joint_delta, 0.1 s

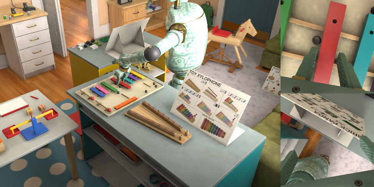R joints 58 126 -18 137 -85 87 -175, 327 -363 382, 41 -2 -91, -2 -100 1, 110. L joints 102 65 -122 113 -121 52 1, 482 311 35, 25 -21 -94, -63 -77 1, 36. Torso joints 285. Base. Camera 196 2119 1127, 6 -83 -55, -100 -8 0

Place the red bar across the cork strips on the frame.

R503501499500501500500500 L486496500493492488508500 B500500500
